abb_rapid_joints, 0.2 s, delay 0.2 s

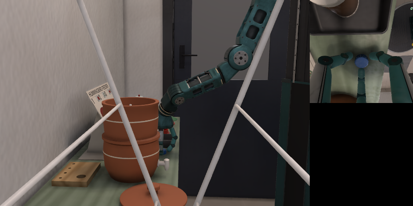R joints 19 15 51 -38 -38 -120, 451 -173 18, 0 -1 -100, -58 82 0, 46, tips 0 -32 152, 27 15 152, -27 15 152. Torso joints 831. Base. Camera 857 1001 418, -30 -94 -17, -95 31 -1
MoveAbsJ [19.0,15.3,51.0,-37.9,-38.3,-120.0], vmax, fine, tool0;
g_MoveTo 46.0;
Set_thumb [0.0,-32.4,152.4];
Set_index [26.6,15.3,152.1];
Set_middle [-26.7,15.4,152.1];
Set_torso [831.2];
Set_base [0.0,0.0,0.0];

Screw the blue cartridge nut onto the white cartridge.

MoveAbsJ [19.0,15.3,50.9,-38.0,-38.2,-119.8], vmax, fine, tool0;
g_MoveTo 31.6;
Set_thumb [0.0,-28.6,152.9];
Set_index [23.5,14.1,152.8];
Set_middle [-23.6,14.2,152.7];
